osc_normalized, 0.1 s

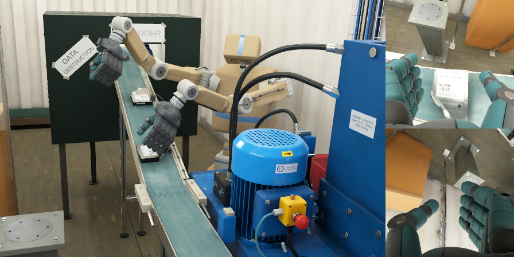R 798 -418 398, 52 -12 -84, 25 97 2, 45, tips 0 -38 181, 43 33 184, 14 33 184, -14 33 184, -43 33 184. L 846 -118 175, 47 -44 -76, -58 -81 11, 127, tips 0 78 180, 43 -74 183, 14 -74 183, -14 -74 183, -43 -74 183. Camera 2260 835 742, -85 -44 -29, -47 88 3

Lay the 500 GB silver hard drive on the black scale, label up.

[0.000, 0.000, 0.000, 0.000, 0.000, 0.000, 0.43, 0.000, 0.000, 0.000, 0.000, 0.000, 0.000, 0.000, 0.000, 0.000, 0.000, 0.000, 0.000, 0.000, 0.000, 0.000, 0.004, -0.010, -0.012, 0.015, -0.021, -0.019, -0.61, 0.000, 0.000, 0.000, 0.000, 0.000, 0.000, 0.000, 0.000, 0.000, 0.000, 0.000, 0.000, 0.000, 0.000, 0.000]
